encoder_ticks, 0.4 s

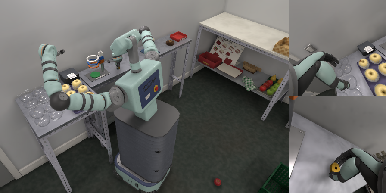R joints 106 73 -114 121 -150 95 -75, 484 -308 864, 0 0 -100, 57 -82 0, 25, tips 13 19 104, 18 57 105, 4 57 105. L joints -41 121 87 100 133 -92 68, 468 304 1201, 0 -17 -99, -100 -1 0, 58, tips 12 -4 104, 18 -75 105, 3 -75 106. Torso joints 196. Base. Camera -575 878 1947, 40 -62 -67, -83 -56 1
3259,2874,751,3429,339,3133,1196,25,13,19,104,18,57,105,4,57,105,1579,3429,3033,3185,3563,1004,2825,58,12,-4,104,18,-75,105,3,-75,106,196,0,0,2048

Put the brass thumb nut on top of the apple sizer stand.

3327,2895,765,3440,389,3173,1135,10,14,33,101,17,48,103,4,52,103,1580,3429,3033,3186,3563,1004,2825,58,13,-4,104,18,-74,105,3,-74,105,196,0,0,2048
